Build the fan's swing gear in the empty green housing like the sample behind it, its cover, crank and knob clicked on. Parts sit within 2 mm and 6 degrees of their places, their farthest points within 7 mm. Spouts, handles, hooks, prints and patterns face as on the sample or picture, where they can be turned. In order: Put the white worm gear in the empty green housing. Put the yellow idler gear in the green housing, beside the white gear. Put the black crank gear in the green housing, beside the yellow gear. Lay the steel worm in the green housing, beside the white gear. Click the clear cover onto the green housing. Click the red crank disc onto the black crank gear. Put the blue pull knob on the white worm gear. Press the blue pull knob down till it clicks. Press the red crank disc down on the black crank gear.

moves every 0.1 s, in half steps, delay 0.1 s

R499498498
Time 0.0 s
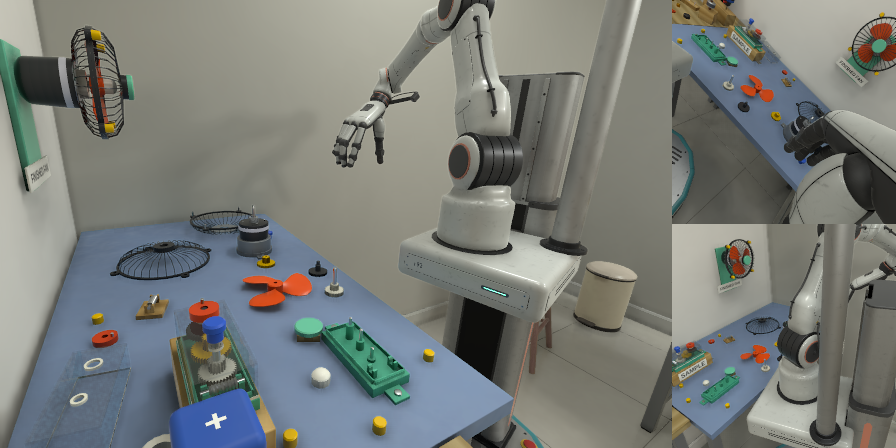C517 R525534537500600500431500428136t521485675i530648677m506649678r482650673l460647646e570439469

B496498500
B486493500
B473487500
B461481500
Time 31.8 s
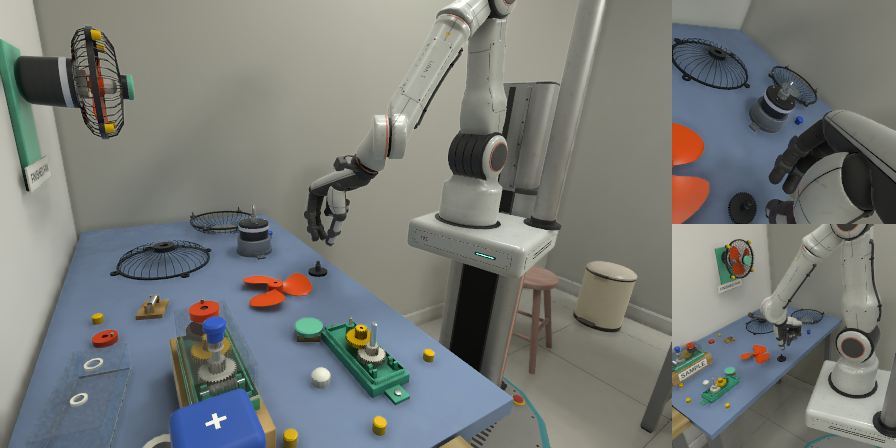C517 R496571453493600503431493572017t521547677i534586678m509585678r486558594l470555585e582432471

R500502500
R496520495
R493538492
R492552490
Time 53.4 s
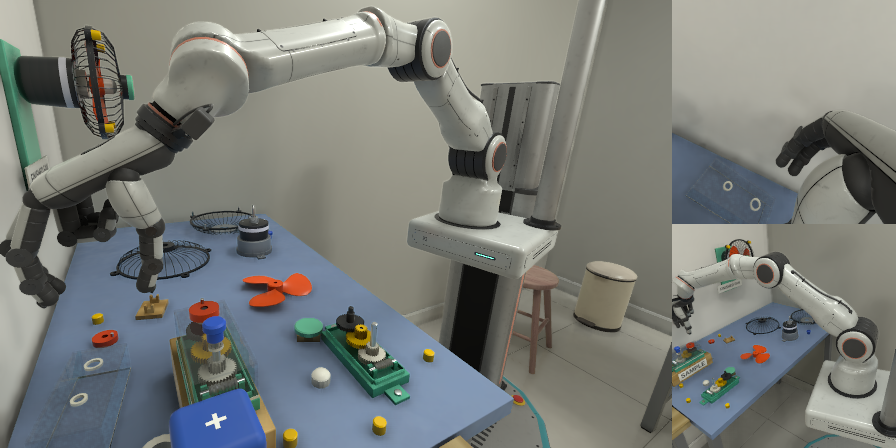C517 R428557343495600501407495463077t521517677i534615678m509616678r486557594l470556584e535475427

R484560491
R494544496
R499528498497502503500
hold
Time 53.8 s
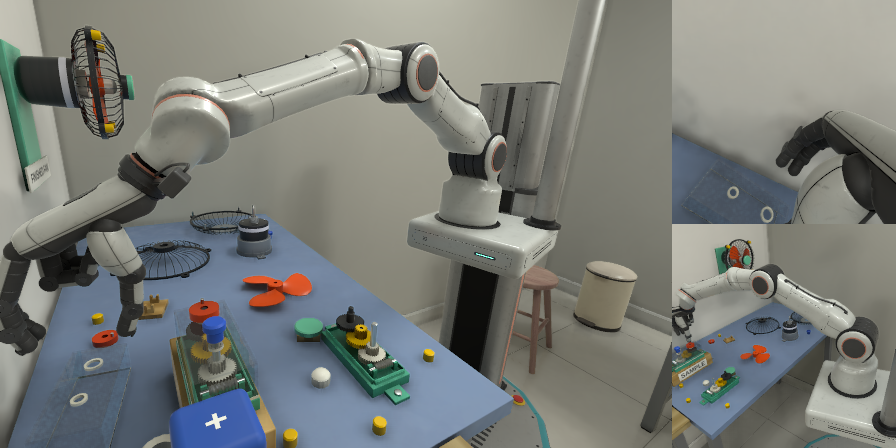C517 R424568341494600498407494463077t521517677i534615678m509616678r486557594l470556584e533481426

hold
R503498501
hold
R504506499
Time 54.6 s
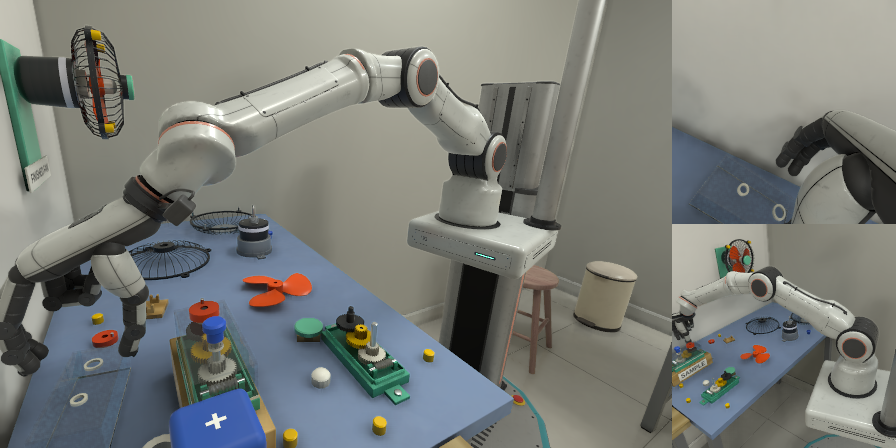C517 R426576339493600498407493464077t521517677i534615678m509616678r486557594l470556584e532484424

R505542492
R503528497t500506500i500495500m500496500
R502514499m500495500
R501506502t500506500i500495500m500495500
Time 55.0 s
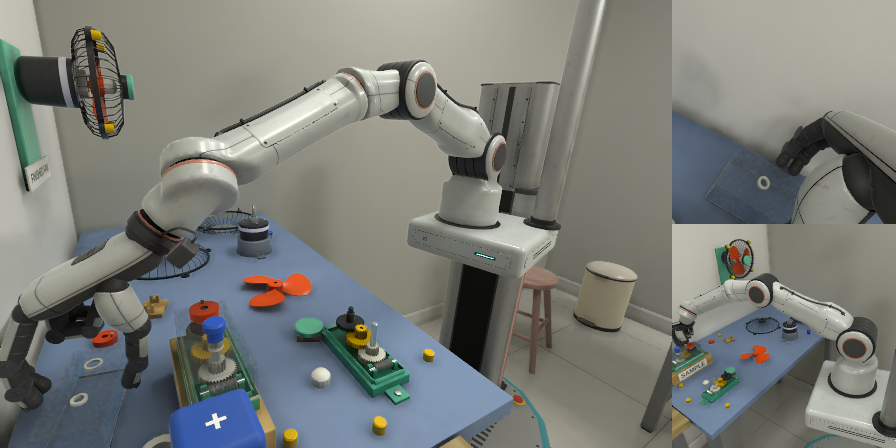C517 R426584337493600498407493464075t522518677i534614678m509615678r486557594l470556584e532488422

R501500502500498500500t500504500i500495500m500495500
Rt500499500i500495500m500495500
Ri501500500m500495500
Rt500505500i500499500m500499500
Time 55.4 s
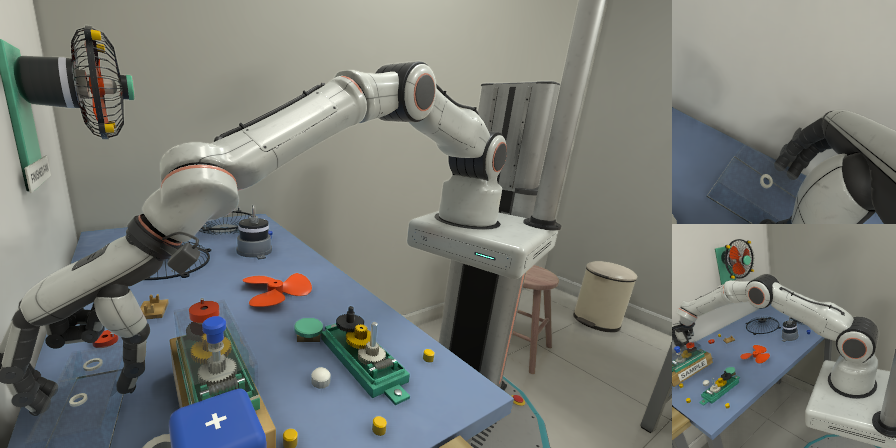C517 R426585337493600498407493463065t522522677i534608678m509608678r486557594l470556584e531489422

Rt501514499i499496500m500497499r500500496l500500497
Rt501520497i499492499m500494498l501500496
R501494502t501517497r500500496
R501486502t501518497i499489498m500490497r500500496l501501496
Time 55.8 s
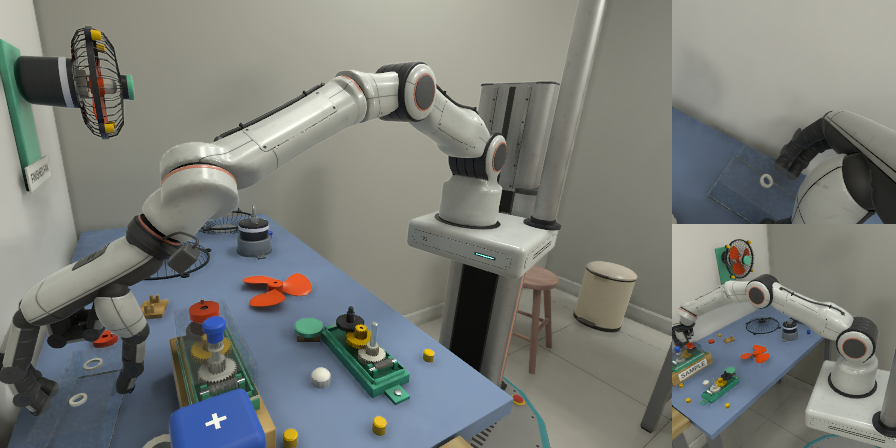C517 R426585337493600497407493463062t522525677i534608678m509608678r486557590l470556582e531489422

R503472503r500500496
R507454508m500490498r499501496l500501497
R511436513m500491498r499501496l500501497
R516416520
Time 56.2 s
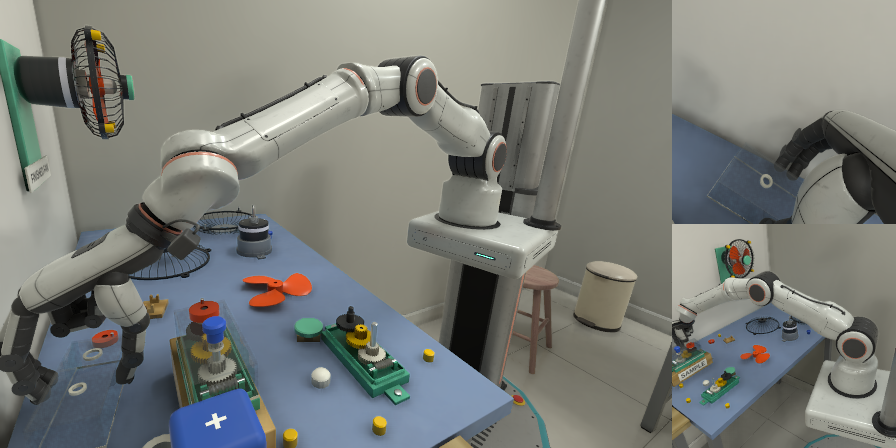C517 R427580338493600497407493463061t522525677i534607678m509607678r486557586l470557578e532485423

R521406526i499491499r500501496l500501497
R524398529
R527398532501498497500r500502498l500501497
R534398538501496497500
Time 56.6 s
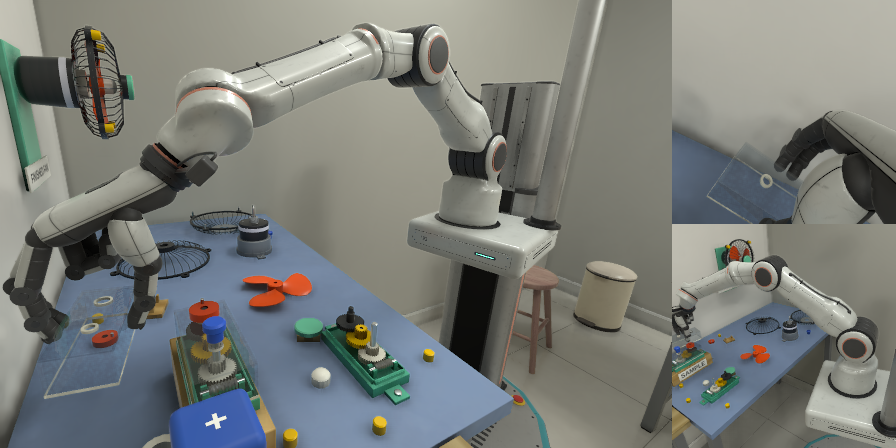C517 R430561342492600497407492463061t522525677i534607678m509607678r486558581l469558574e538471429

R547412544r499502499l500501499
R566432548502498499500
R584454545502496499500r499502499
R600476532501496497500
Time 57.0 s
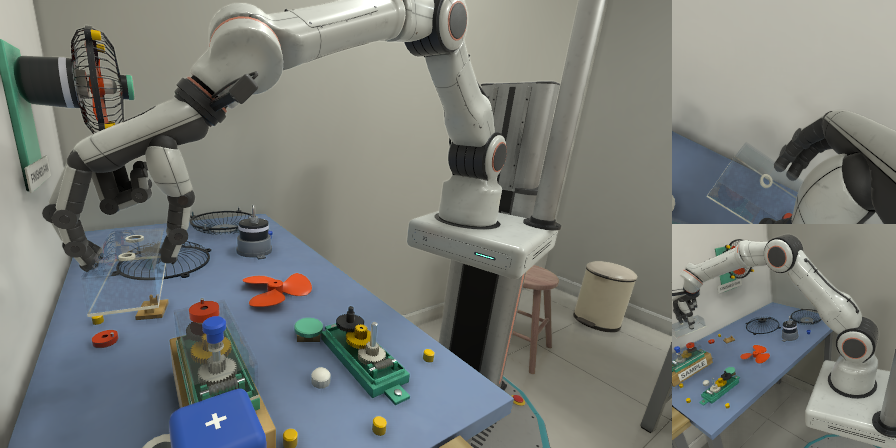C517 R440542351492600497408492461061t522525677i534607678m509607678r486560580l469559572e548454438

R608492514501496497500
R613498497
R611502487503498497500
R608506480503496497500
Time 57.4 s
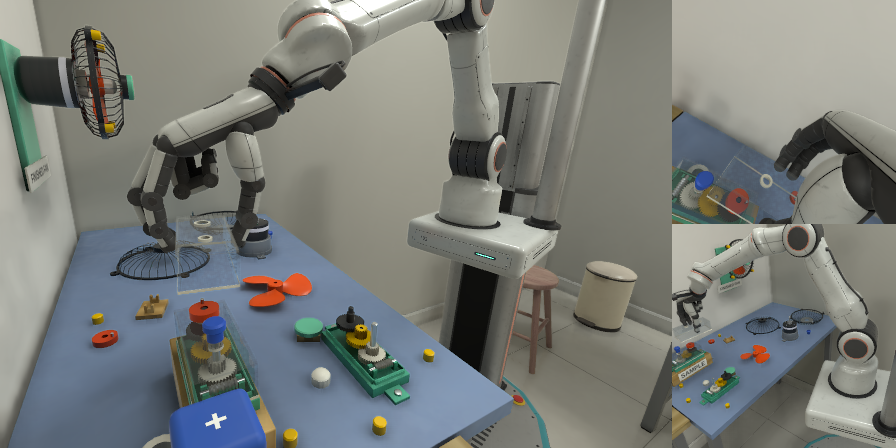C517 R465539354492600496409491459061t522525677i534607678m509607678r485561580l469560572e565441447

R609514482501496497500
R606522491501496497500
R605534505501494497500
R596544521501494497500
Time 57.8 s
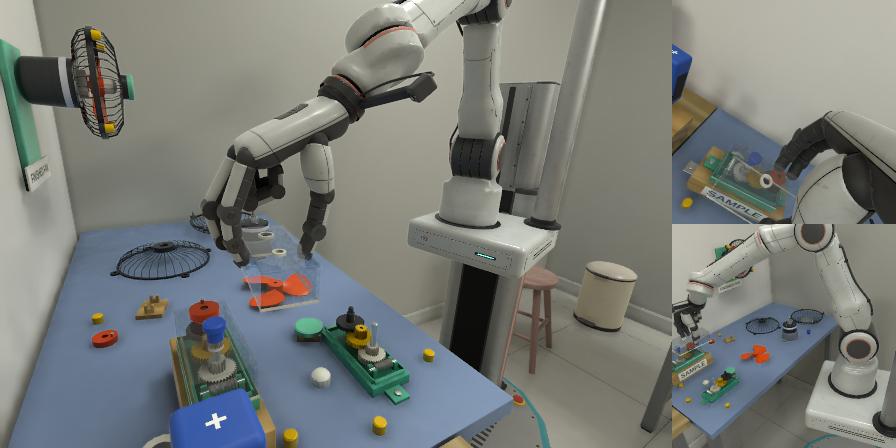C517 R486542351492600496410492457061t522525677i534607678m509607678r485561580l469560572e573438450

R589554536501494497500
R580558551499494498500
R571560561499494498500
R559558565501494497500
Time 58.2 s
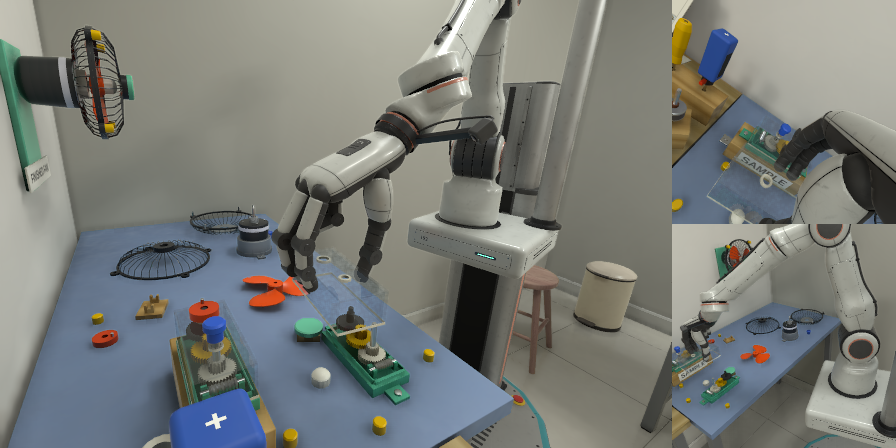C517 R505553358492600496412491453061t522525677i534607678m509607678r485561580l469560572e580435456

R548560557
R526560533501496497500
R509558513
R501544504
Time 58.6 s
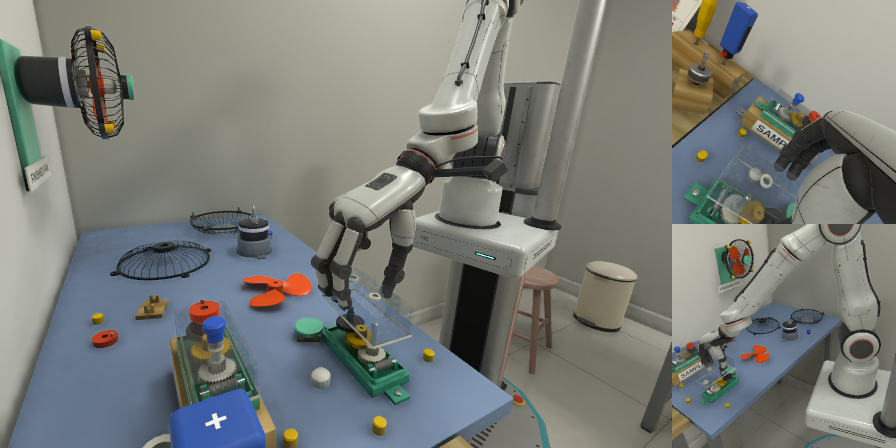C517 R515566368493600496414492450061t522525677i534607678m509607678r485561580l469560572e582434459

R501528502500500500500
hold
hold
hold
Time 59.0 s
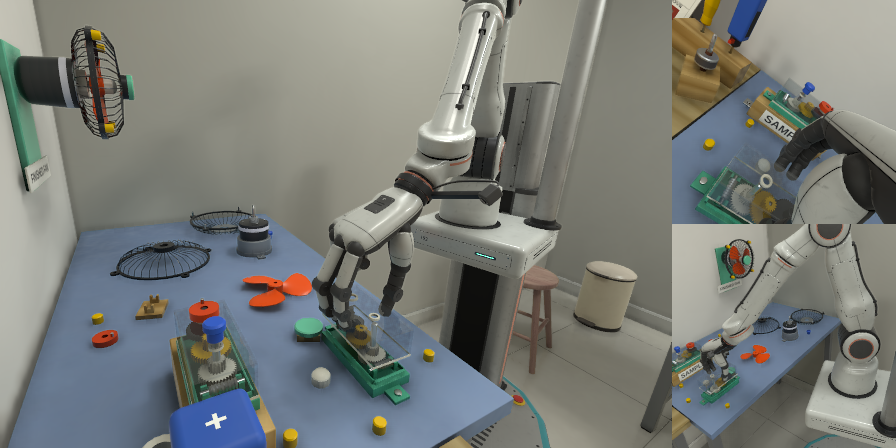C517 R515573369494600496414493449061t522525677i534607678m509607678r485561580l469560572e579435454

hold
R499500503
R498504501501500497500t500519497i500491499
R498508501500498496500
R498508501500498496500
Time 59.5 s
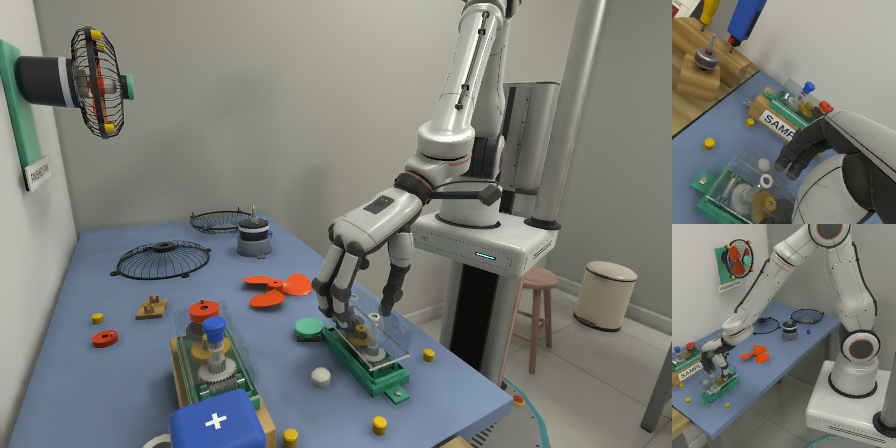C517 R515574369495600497414494449061t522525677i534607678m509607678r485561580l469560572e579436454

R499510503
R499508503
R499510503
R501510502
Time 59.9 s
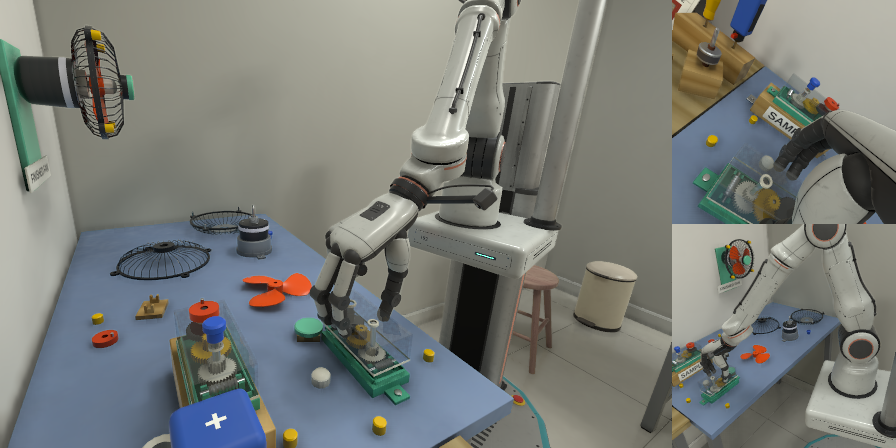C517 R515576369497600497414496448061t521525677i534607678m509607678r485561580l469560572e577436452

R501510502
R501508502
R501508502
R501508502
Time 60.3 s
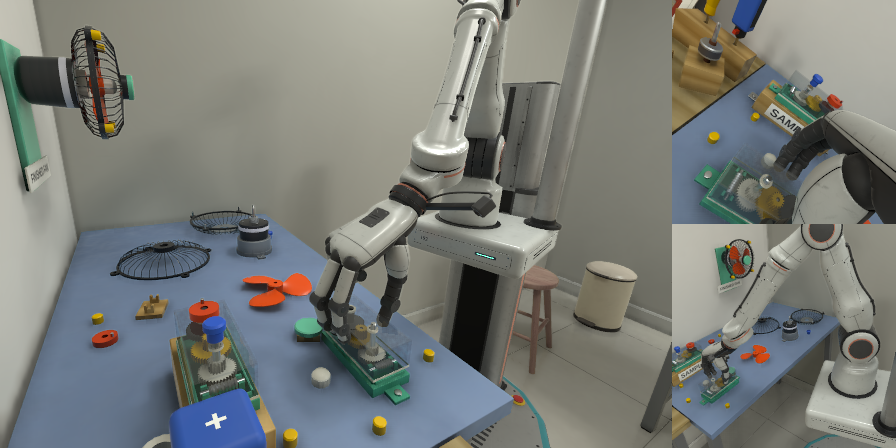C517 R515578369497600497414496448061t521525677i534607678m509607678r485561580l469560572e577437451

R501510502
R499510503
R500514504
R501498504
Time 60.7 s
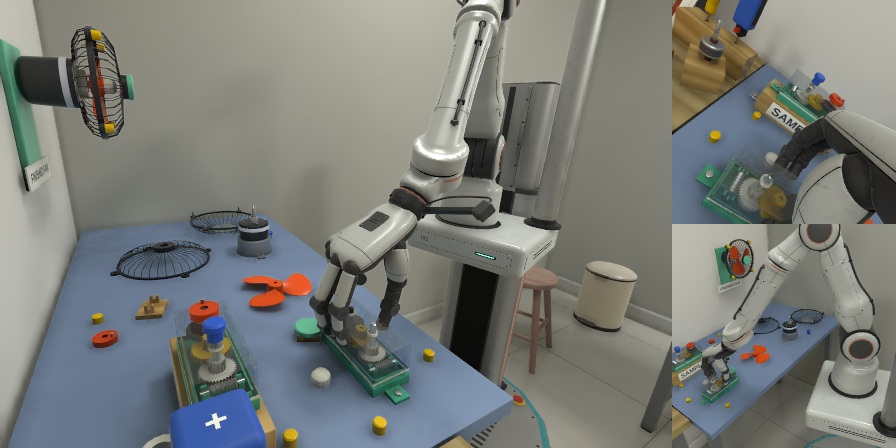C517 R515580368497600497415496448061t521525676i534607678m509608678r485561580l469560572e576437449

hold
R499500503
hold
hold
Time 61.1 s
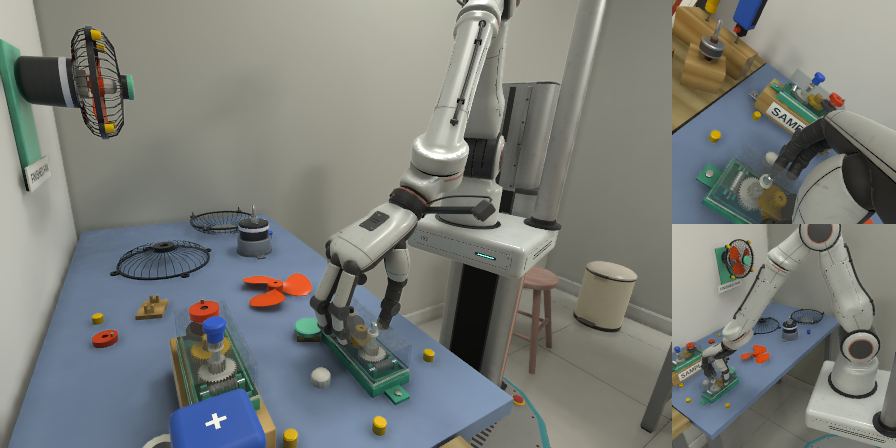C517 R515580368497600497414496448061t521525676i535607678m509607678r485561580l469560572e576437450

hold
R500498504497500499500
R500498506496502500500
R500502506496502500500
R500506504
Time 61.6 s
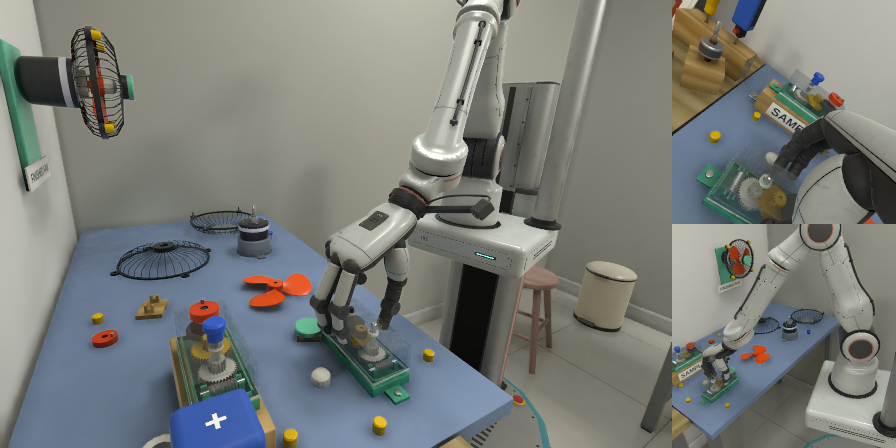C517 R515580369497600495414495449061t521525676i535607678m509607678r485561580l469560572e576437450

R499510503
R499514503
R499498503
hold
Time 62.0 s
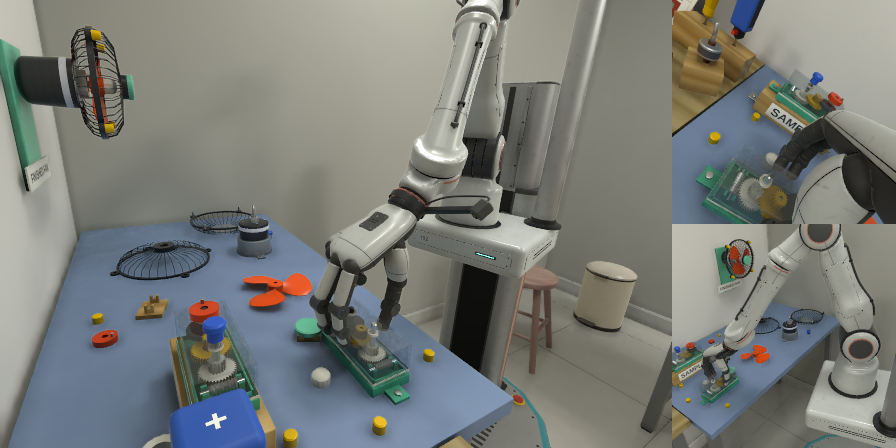C517 R515580369497600495414495449061t521525676i535607678m509607677r485561580l469560572e576437450

R499500503
hold
hold
hold
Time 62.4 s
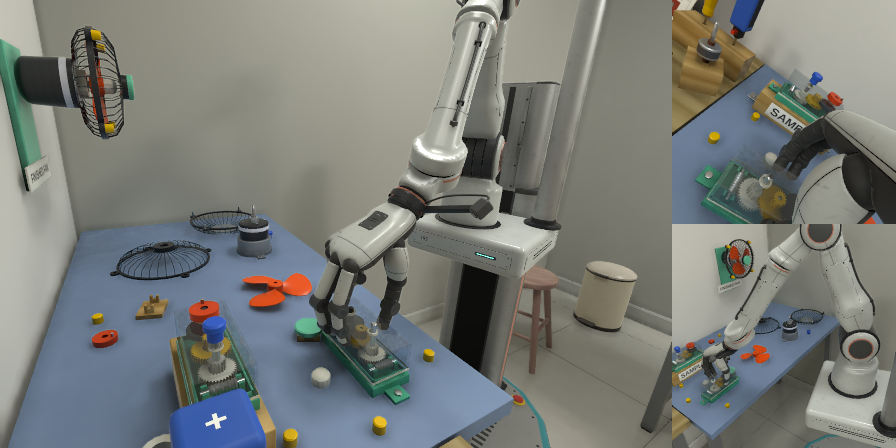C517 R515580369497600495414495449061t521524676i535607678m509607677r485561580l469560572e576437450

hold
R501500504499502498500
hold
R501502502
R501508502
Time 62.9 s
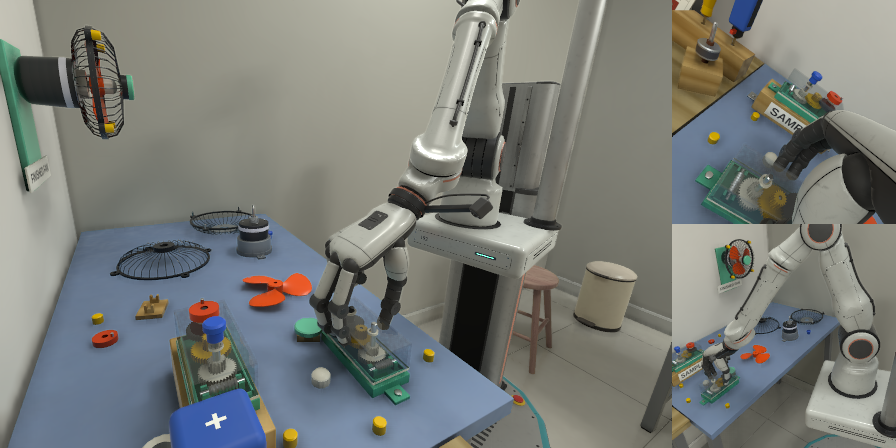C517 R515580369498600495414495450061t521525676i535607678m509607677r485561580l469560572e576437450

R501512502
R501516504
R501516504
R499498503
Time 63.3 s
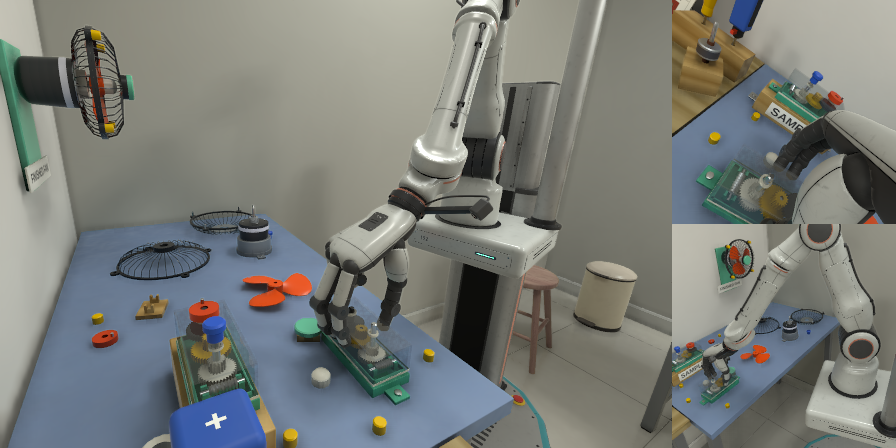C517 R515580369498600494414495450061t521525676i535607678m509607677r485561580l469560572e576437450

hold
R499500503
hold
hold
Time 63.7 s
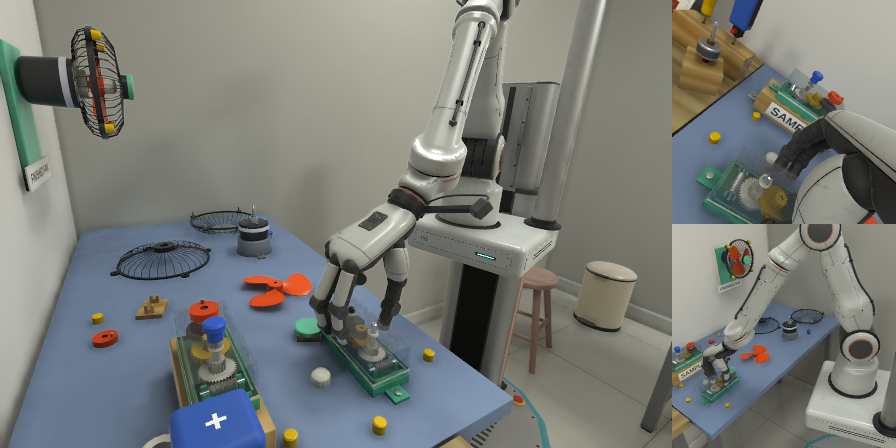C517 R515580369498600495414496450061t521525676i535607678m509608677r485561580l469560572e576437450

hold
R500500504498500501500
R500498506496500500500
R500500506
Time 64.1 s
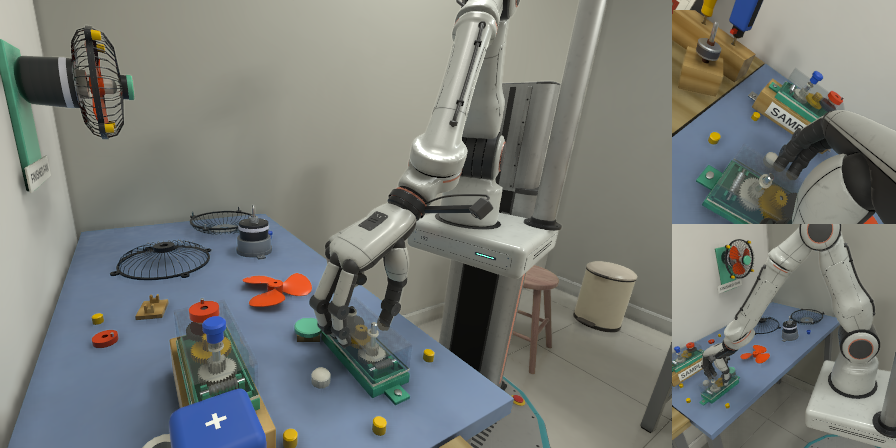C517 R515580369498600494414495450061t521525676i535607678m509608677r485561580l469560572e576437451

R500506504497502499500
R500510504
R500514504498500501500
R500516504
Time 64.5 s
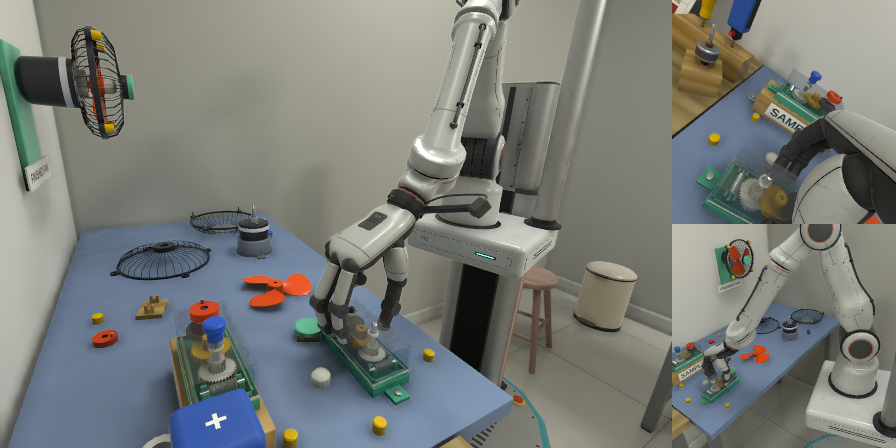C517 R515580369498600492414495450061t521525676i535607678m510607677r485561580l469560572e576437450

R499498503
hold
R499500503
hold
